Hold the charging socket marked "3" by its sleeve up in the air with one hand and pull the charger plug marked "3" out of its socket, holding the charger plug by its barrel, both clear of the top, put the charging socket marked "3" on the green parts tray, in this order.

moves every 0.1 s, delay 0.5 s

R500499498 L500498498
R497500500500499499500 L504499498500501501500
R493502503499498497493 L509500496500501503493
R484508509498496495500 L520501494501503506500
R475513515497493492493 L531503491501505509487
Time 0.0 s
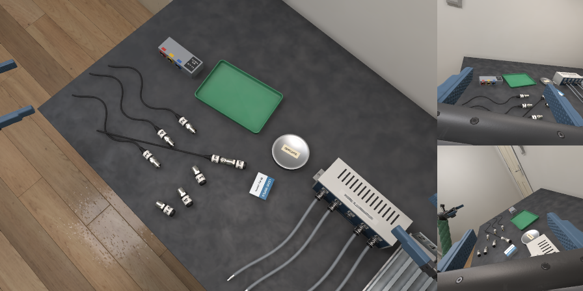C570 R585690284441507581579529555110e637713118 L394691352589507546546500411110e330788254

R467518520496491489500 L540505488501507512500
R462520523495489486494 L545507487501507514494
R461521522495489486500 L547507486501507514500
R461522523495489486493e492488550 L548507485501508514493
R462523522495489486500e491486549 L547508486501508514500e491465524
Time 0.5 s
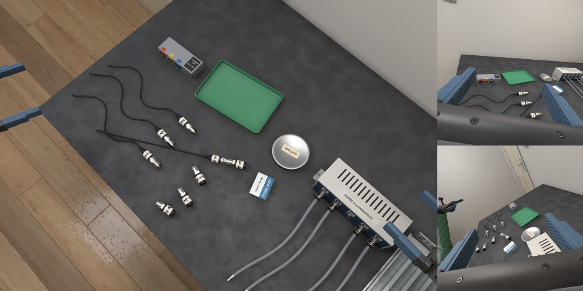C570 R581693287438512578578526557096e637713121 L400692350590512543543503410096e328787255

R462522522495489486494 L547509486501508515494e492461527
R463524521495489486500 L546510486501508515500e494459528
R462523521495489486493 L547509486501508515493
R465523519496490486500 L544510487501508513500
R470521516496491488500 L537509489501507512500e504461526
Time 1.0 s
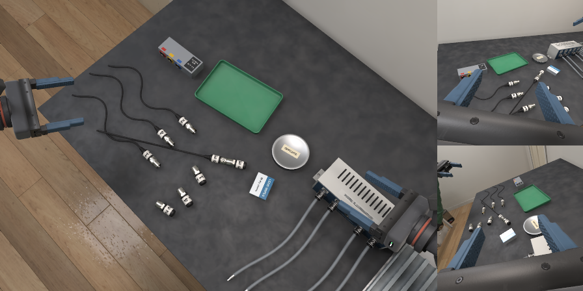C570 R561705300430534563570514570083e634708143 L424696344589534531528513405083e322773262

R474519515496492489494 L533508490501506511493e509467525
R472520515496492489500 L534509490501506511500e531493529
R471522515496491488500 L537512490501506511500e554518532
R471524516496491488493 L539515491501507512494e559518532
R468528517496490487500 L542517490501508514500e554507531
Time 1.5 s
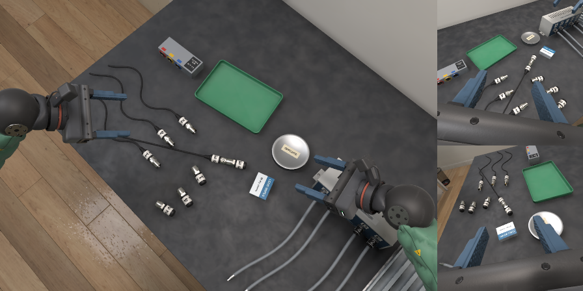C570 R542718311431556545557504582070e627701168 L448703339580556520510520402070e318752276

R468530515496489487494 L540520490501508514494e548501527
R470530513496490487500 L537522491501507513500e546503522
R474529510496491488496 L532523493501506512496
R480527507497492489500 L525522495501506510500
R486520504498494492500 L516518497501504508500
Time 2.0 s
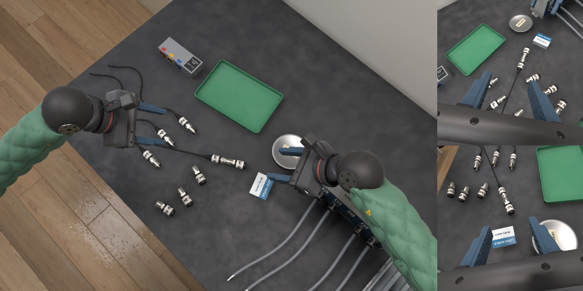C570 R526731321438573529543500590057e617695188 L467711335568572512494521402057e335748291

R492512501499497495500 L508511498500502505500
R495505499499498497500 L505505498500501503500
hold
hold
hold
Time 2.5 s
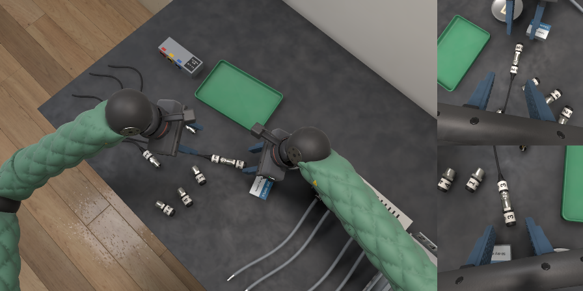C570 R513747327451586514526500596047e602693207 L483723332552585505478519404047e355748301

R500499499
hold
R500498498 L500497498
hold
hold
hold
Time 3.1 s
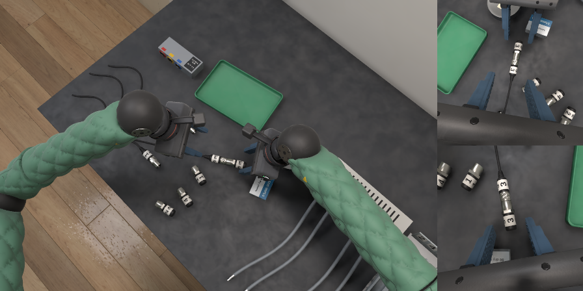C570 R511749327454588511524500597047e599692210 L485726332549587505476519405047e358749302

R498505499500500500495
R495512499500500500492
R494515499
R494513500
R495508500500501500500
R496504500
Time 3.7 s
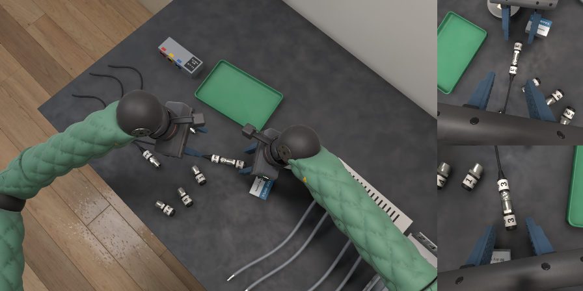C570 R511749327454588512524500597047e599692210 L485726332549587505476519405047e358748303

hold
hold
R501498499501500500461
hold
hold
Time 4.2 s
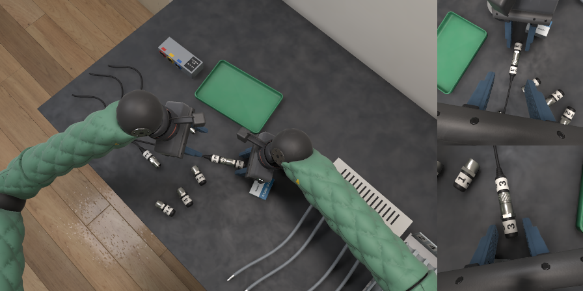C570 R508756327454588511525500597039e597696212 L485726332549587505476519405047e358748303

hold
R500497498
R500488498e496498504
R500476499e497490502
R501460499501500501500
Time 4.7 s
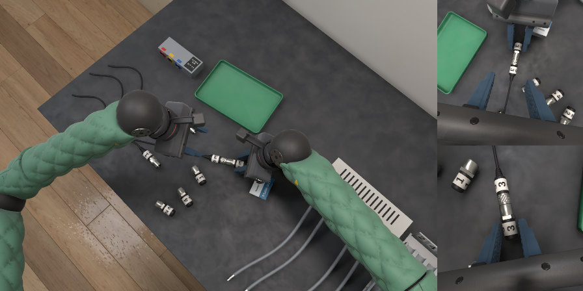C570 R508757328454588512525500597019e597696212 L485726332549587505476519405047e358748303

R502451498502500502500
R503455497502500502500
R502468497502500502500
R502483498
hold
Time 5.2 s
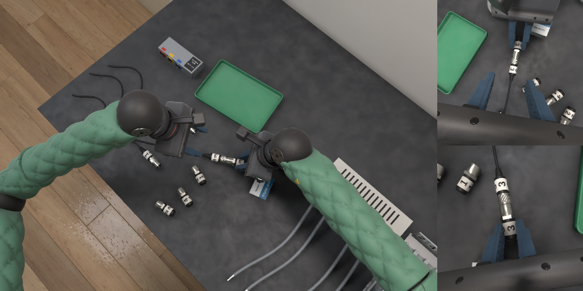C570 R508752328454588512525499597019e598693212 L485726332549587505476519405047e358748302

hold
hold
R500498499
hold
hold
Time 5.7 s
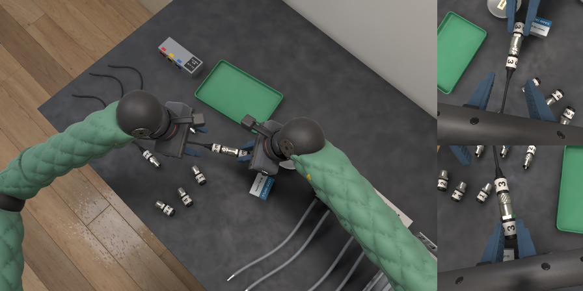C570 R509734327452586515525497597019e599686209 L485726332549587505476519405047e358748302

R500497499
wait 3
L510504497500500500495
L520510496500500499492
R501499498 L523515497
L519515498
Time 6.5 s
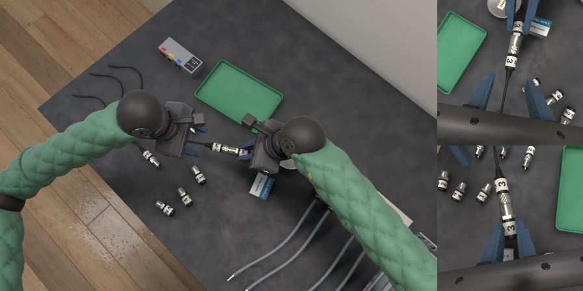C570 R509734327452586515525497597019e599686209 L485726332549587505476519405047e358748302

L512512498
L507507499
hold
R500498499
R500498499 L500498499501499500461
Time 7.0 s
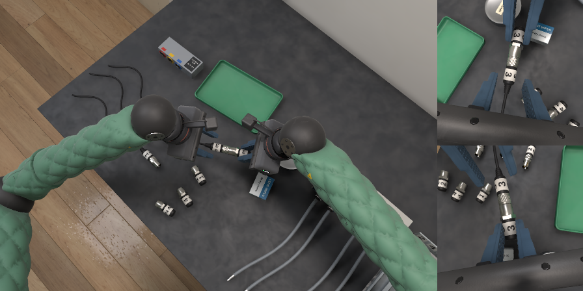C570 R509734327452586515525497597019e599686209 L492731331549587504476518405039e363751303

hold
L500498498500500500500
hold
L500498499
L498498500
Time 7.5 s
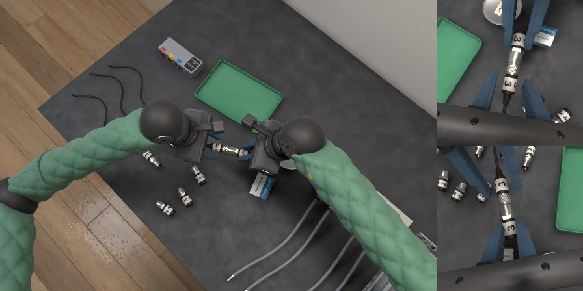C570 R509734327452586515525497597019e599686209 L495734331549587505476519405039e365753303

L495498500
R501498498 L492498501
L489498502e495503497
L485497503
L484498503
L487498502
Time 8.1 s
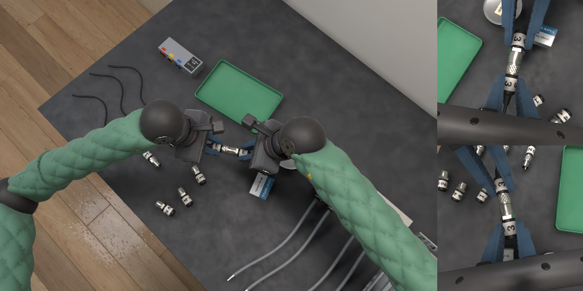C570 R509734327451586515525497597019e599686209 L495734331549587505477519405017e364753302

L491498501
hold
hold
hold
R500498505500502500500 L501501498
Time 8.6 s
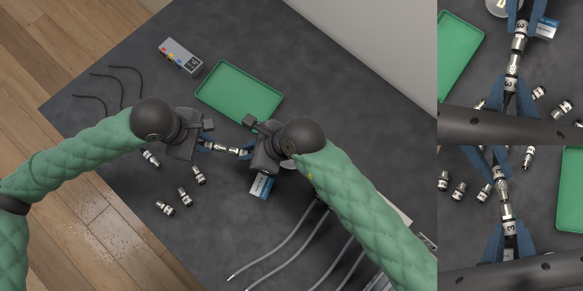C570 R509734327451586515525497597019e600686209 L489734333549587505477519405017e359752301

R500497513500505500500 L501504498499500500500
R500497526500510500500 L502509497498500500500
R501497538500515500500e476498523 L503514497497500501500
R501500544500517500500e472498525 L503517497496500501500
R502502547500518500500e468501528 L503518497496500501500
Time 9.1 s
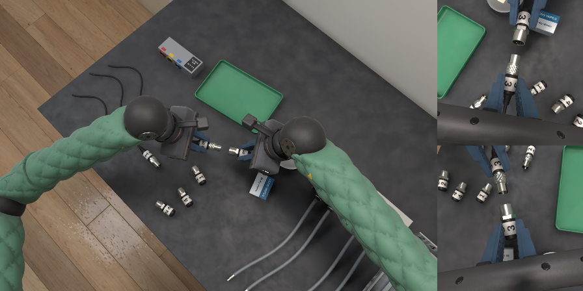C570 R509734327451586515525497597019e600686209 L487734333549587505477519405017e357752300

R502507548500519501500e466504528 L503518497496501501500
R503511546501520501500e466507528 L502518497496501501500
R503518541501519500500 L502518497496500501500
R502524536501518500500 L501517496496500500500
R502528527500516500500 L501515497497500500500
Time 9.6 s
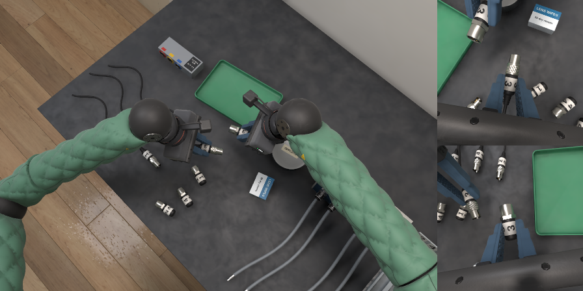C570 R510734343455586523543499590019e591684216 L488740333549587501476514404017e357755299

R502528518500514500500 L500513498497500501500
R501523509501509500500 L500510498
R501519503501505500500 L500507498
R501512500 L500504499
R500507499 L500502499
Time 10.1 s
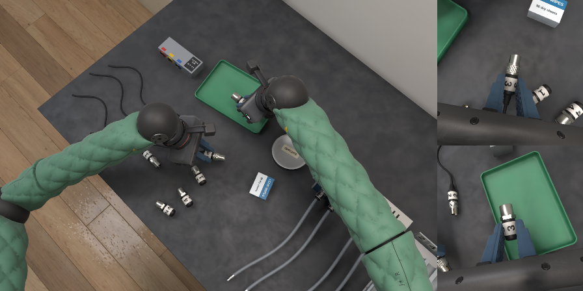C570 R511742366464586536570500571019e577685228 L489751332547588494476507403017e357759297

hold
hold
hold
hold
hold
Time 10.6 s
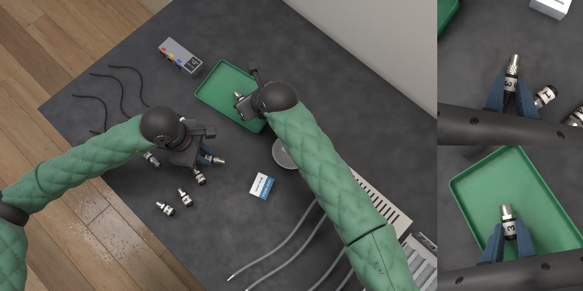C570 R511754372469586541580500560019e573690231 L489757331547588492475504403017e356761296

R500498499500500500513 L501498499500500500514
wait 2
R500498498
R501495497 L499495498
R502490496 L497490499
R504480494500500500504 L495480500500500500504
R506468491 L492468500
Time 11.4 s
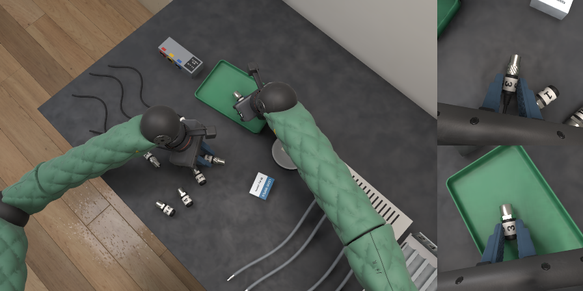C570 R511756372469586541580500560026e572690231 L489757332547588492476504403031e357761296

R507459489500500500507 L489460501500500500507e504489507
R507455488 L488455501
R507461489500500500503 L489460501500500500503
R506471491 L492470501
R503482495 L495482500
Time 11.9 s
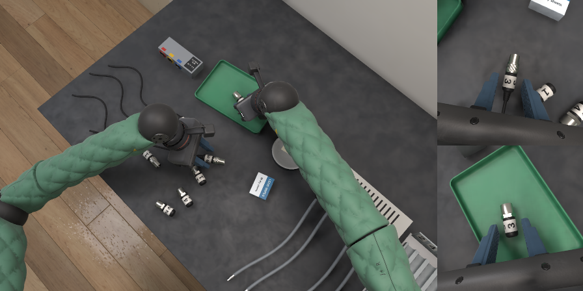C570 R512752371469586541580500560036e574688230 L488753332547588491476504403035e356759296

R501491497
L500497499
hold
hold
hold
